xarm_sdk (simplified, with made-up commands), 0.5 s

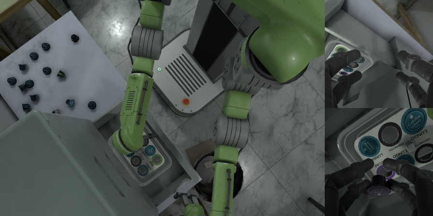R 482 118 101, 7 -6 -100, 51 86 -1, 12, tips 18 -14 145, 18 14 145, -18 19 146, -18 -20 146. L 492 424 186, 24 -30 -92, 79 61 1, 53, tips 19 34 146, 18 -35 146, -18 -35 146, -18 35 147. Base. Camera 371 177 1230, -5 -6 -100, -78 63 0
right.set_servo_cartesian([482.1, 117.9, 101.3, -179.4, 5.1, 149.2])
right.set_gripper_position(79)
right.move_thumb(18.4, -14.1, 145.0)
right.move_index(18.4, 13.6, 144.9)
right.move_middle(-18.4, 18.8, 146.4)
right.move_ring(-18.4, -20.4, 146.0)
left.set_servo_cartesian([492.3, 423.8, 185.7, 179.6, 22.9, 127.5])
left.set_gripper_position(358)
left.move_thumb(18.7, 34.5, 146.5)
left.move_index(18.4, -34.6, 146.3)
left.move_middle(-18.4, -34.6, 146.4)
left.move_ring(-18.4, 35.4, 146.6)
base.move(0.0, 0.0, 0.0)

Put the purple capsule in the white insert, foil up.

right.set_servo_cartesian([486.7, 120.7, 92.2, -179.9, 5.0, 149.0])
right.set_gripper_position(81)
right.move_thumb(18.4, -14.7, 145.1)
right.move_index(18.4, 14.0, 144.7)
right.move_middle(-18.4, 12.6, 144.4)
right.move_ring(-18.4, -13.7, 144.3)
left.set_servo_cartesian([491.6, 423.5, 186.1, 179.7, 23.0, 127.5])
left.set_gripper_position(361)
left.move_thumb(18.7, 34.7, 146.5)
left.move_index(18.4, -34.9, 146.3)
left.move_middle(-18.4, -34.9, 146.4)
left.move_ring(-18.4, 35.5, 146.5)
base.move(0.0, -0.1, 0.0)
